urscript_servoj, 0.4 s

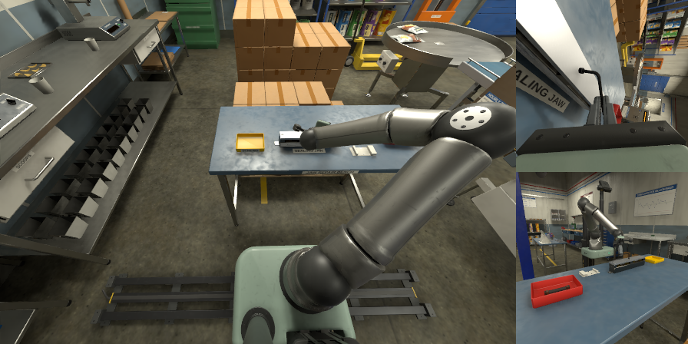R joints 58 47 64 125 48 -66 31, 600 -167 100, 70 -53 -48, 43 -22 87, 4. Torso joints 492. Base. Camera 6 148 633, 58 -1 -82, -2 -100 0
servoj([1.0121, 0.8119, 1.1117, 2.1874, 0.8415, -1.1560, 0.5352])
rq_move(245)
set_torso([0.492])
set_base([0.000, 0.000, 0.0000])

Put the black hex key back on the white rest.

servoj([0.9654, 0.7551, 1.0555, 2.1848, 0.8725, -1.1175, 0.5287])
rq_move(255)
